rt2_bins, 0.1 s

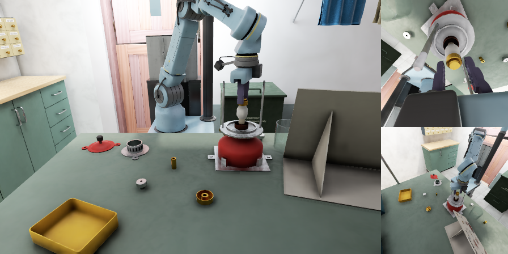R 463 292 202, 0 1 -100, 91 -41 0, 36. Base. Camera 1184 180 405, -92 -7 -39, -6 100 -3

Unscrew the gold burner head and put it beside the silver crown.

0 130 130 128 128 127 87 128 128 128 128
